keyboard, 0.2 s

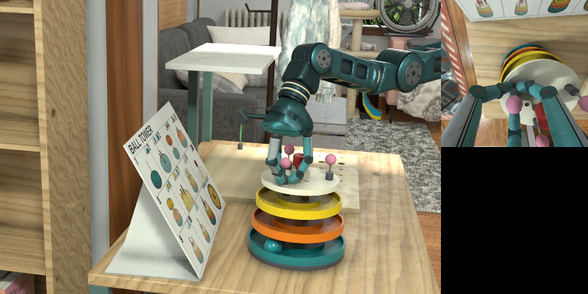R 143 401 1237, 0 100 0, 64 0 77, 10, tips 0 -13 152, 11 6 152, -12 7 152. Base. Camera 585, 1 27 96, 100 -3 0

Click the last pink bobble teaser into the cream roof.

> f1 x10 thumb 0 -9 6 index 13 8 10 middle -13 7 9
